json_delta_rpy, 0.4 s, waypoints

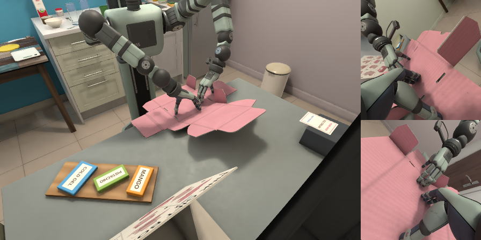R 535 24 832, 11 1 -99, 10 99 3, 81, tips 13 -11 102, 18 90 104, 4 90 105, -11 90 102. L 488 154 834, 7 2 -100, -24 97 0, 81, tips 12 11 103, 17 -90 104, 4 -89 105, -10 -90 102. Base. Camera 1152 -326 1379, -68 35 -65, 47 88 -3

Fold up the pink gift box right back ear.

{"right": {"position": {"x": 0.5, "y": -15.1, "z": 8.3}, "rotation": {"roll": -1.3, "pitch": 1.4, "yaw": -0.2}, "grip": 0.96, "thumb": {"thumb_x": -2.2, "thumb_y": 6.0, "thumb_z": 1.0}, "index": {"index_x": 0.5, "index_y": 0.0, "index_z": 0.1}, "middle": {"middle_x": 1.1, "middle_y": -10.1, "middle_z": 2.2}, "ring": {"ring_x": 0.1, "ring_y": 0.1, "ring_z": -0.1}}, "left": {"position": {"x": 1.1, "y": 2.0, "z": -17.9}, "rotation": {"roll": 0.2, "pitch": 0.2, "yaw": 0.1}, "thumb": {"thumb_x": -0.1, "thumb_y": 0.2, "thumb_z": 0.4}, "index": {"index_x": -0.1, "index_y": 0.1, "index_z": 0.1}, "middle": {"middle_x": -0.2, "middle_y": -0.8, "middle_z": 0.4}, "ring": {"ring_x": 0.2, "ring_y": -0.7, "ring_z": -0.1}}, "base": {"forward": -0.1, "left": 0.2, "turn_left": 0.0}}
